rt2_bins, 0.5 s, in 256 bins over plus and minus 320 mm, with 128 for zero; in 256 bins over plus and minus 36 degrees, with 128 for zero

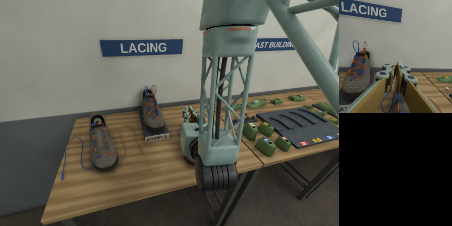R 825 -78 208, 97 -20 -12, -21 -98 -3, 5. Camera 305 176 585, 79 -25 -56, -28 -96 3

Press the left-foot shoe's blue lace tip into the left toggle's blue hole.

0 130 118 122 120 116 122 255
